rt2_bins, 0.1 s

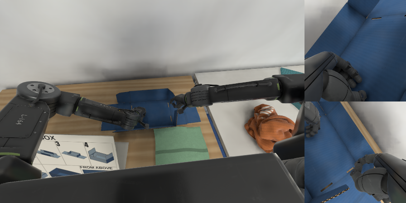R 396 -170 124, -16 -5 -99, 93 32 -17, 0, tips 28 66 79, 24 92 101, 5 33 54, -8 32 49, -18 31 46. L 416 22 15, 0 0 -100, -92 38 0, 14, tips 13 -26 104, 18 -53 105, 3 -53 105, -10 -53 102, -24 -54 92. Base. Head -6 57. Camera 121 -8 649, 54 -5 -84, -10 -99 0

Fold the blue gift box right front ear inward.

0 128 128 128 128 128 128 255 128 128 128 128 128 128 128 128 128 128 128 128 128 128 128 128 128 128 128 128 128 199 128 128 128 128 128 128 128 128 128 128 128 128 128 128 128 128 128 128 128 128
